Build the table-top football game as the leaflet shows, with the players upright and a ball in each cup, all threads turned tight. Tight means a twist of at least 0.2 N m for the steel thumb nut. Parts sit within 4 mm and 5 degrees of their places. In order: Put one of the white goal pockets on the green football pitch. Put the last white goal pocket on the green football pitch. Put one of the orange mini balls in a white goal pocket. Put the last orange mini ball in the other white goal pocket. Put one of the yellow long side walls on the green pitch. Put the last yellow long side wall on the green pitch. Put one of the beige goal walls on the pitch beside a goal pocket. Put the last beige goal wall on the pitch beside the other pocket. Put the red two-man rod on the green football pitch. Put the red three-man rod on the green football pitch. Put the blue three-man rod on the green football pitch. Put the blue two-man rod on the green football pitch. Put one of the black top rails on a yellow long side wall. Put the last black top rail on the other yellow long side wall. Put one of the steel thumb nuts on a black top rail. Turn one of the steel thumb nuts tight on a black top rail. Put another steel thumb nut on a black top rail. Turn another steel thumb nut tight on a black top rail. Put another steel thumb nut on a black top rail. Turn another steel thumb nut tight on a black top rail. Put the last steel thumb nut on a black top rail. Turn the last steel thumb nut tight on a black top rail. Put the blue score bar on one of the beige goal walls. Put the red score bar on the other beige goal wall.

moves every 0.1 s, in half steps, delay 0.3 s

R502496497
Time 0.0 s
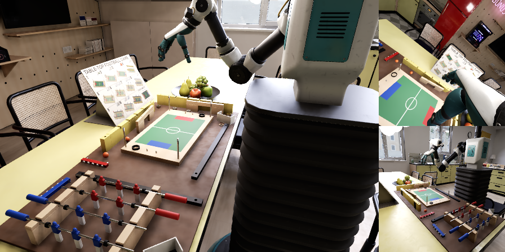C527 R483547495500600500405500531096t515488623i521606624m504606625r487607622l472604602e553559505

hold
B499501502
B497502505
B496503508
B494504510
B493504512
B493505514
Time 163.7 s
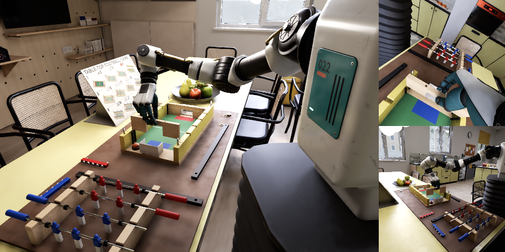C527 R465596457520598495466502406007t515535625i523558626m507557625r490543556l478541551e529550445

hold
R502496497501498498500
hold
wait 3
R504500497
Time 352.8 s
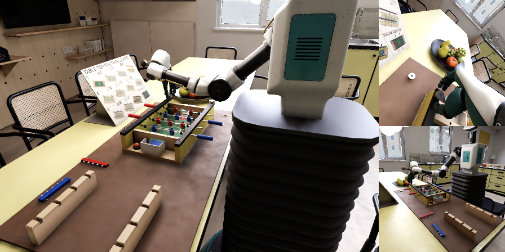C527 R473603552500600500540500592036t514521624i524573625m507573626r490540563l479539558e531574490

R502468497
hold
R501492498
hold
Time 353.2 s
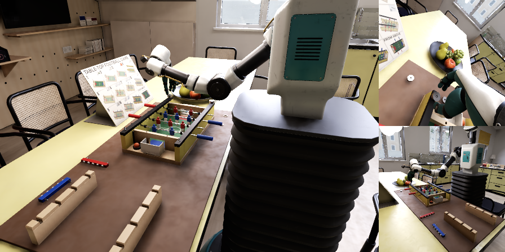C527 R473597552500600500539500592036t515521624i524572625m507573626r490540566l478539560e530573490

hold
R498480503500494500500
R492470510500486500500
R478486522500470500500
R468518533500454500500m500499499
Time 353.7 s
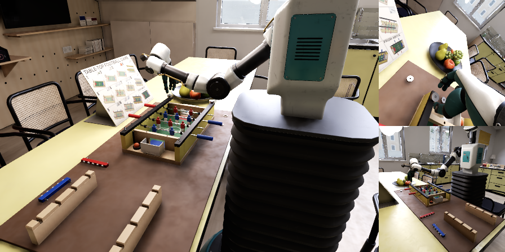C527 R473596552500600500539500592036t515521624i524572625m507573626r490540566l478539560e529572490

R463538541500444500500
R461546545501440503500
R460548544501440503500t501505500i500498500m500498500r500500499l501500499
R460548544501442503500t501500500i500501500m500501500r499500500l501500500
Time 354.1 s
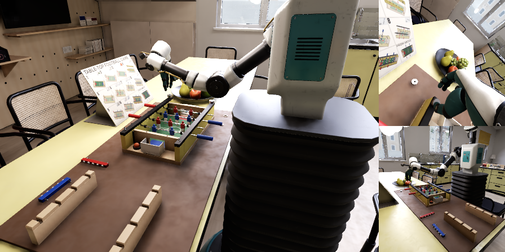C527 R469595556501600500521500598036t515521624i524572625m507572625r490540566l478539560e529571493

R461552542502444501500i500499500m500500501
R467556539502450501500t500498500r500500501
R478556524501464503500i500499500
R490544510501482503500
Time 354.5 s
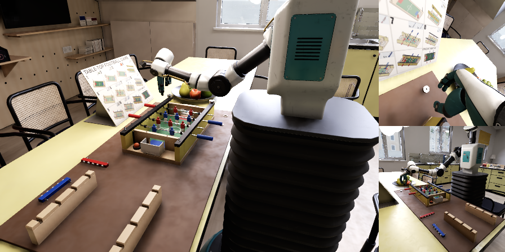C527 R461604565501600499485501599032t515524624i524571625m507571625r490540565l479539559e532571499

R498526499
hold
R502498497500500500500
hold
